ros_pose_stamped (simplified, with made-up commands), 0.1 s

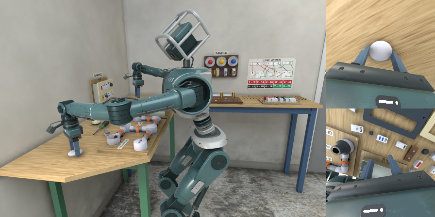R 325 -385 1001, 6 2 -100, 31 -95 0, 42. L 589 185 867, 0 0 -100, 59 -81 0, 60. Base. Camera 220 1024 1277, -5 -96 -26, -100 7 -4
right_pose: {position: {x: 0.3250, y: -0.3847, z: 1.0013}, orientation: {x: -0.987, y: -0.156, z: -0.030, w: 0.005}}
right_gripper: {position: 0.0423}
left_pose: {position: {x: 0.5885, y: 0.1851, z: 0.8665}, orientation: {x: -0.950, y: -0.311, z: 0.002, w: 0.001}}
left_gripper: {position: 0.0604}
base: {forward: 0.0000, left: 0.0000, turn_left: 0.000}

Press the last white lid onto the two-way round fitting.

left_pose: {position: {x: 0.5851, y: 0.1808, z: 0.8953}, orientation: {x: -0.950, y: -0.311, z: 0.001, w: 0.001}}
left_gripper: {position: 0.0504}
base: {forward: -0.0001, left: 0.0000, turn_left: 0.000}
